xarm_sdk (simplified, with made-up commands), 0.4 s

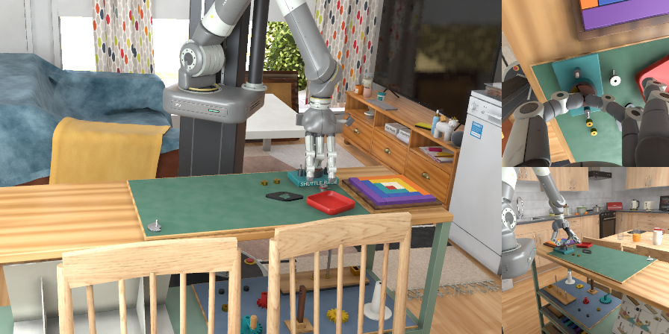R 295 480 898, 6 2 -100, 93 35 7, 1, tips 0 -15 157, 30 105 171, 0 9 159, -30 106 171. Base. Camera 1933 750 1494, -90 -26 -35, -29 95 6
arm.set_servo_cartesian([294.5, 479.7, 898.1, 176.3, 0.1, 110.7])
arm.set_gripper_position(6)
arm.move_thumb(0.0, -15.2, 157.3)
arm.move_index(30.3, 105.2, 171.3)
arm.move_middle(0.0, 9.1, 159.1)
arm.move_ring(-30.3, 106.0, 171.1)
base.move(0.0, 0.0, 0.0)

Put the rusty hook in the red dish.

arm.set_servo_cartesian([335.5, 497.4, 919.9, 176.5, 0.2, 90.6])
arm.set_gripper_position(0)
arm.move_thumb(0.0, -12.3, 156.2)
arm.move_index(30.3, 94.4, 176.7)
arm.move_middle(0.0, 4.1, 157.1)
arm.move_ring(-30.3, 98.5, 175.2)
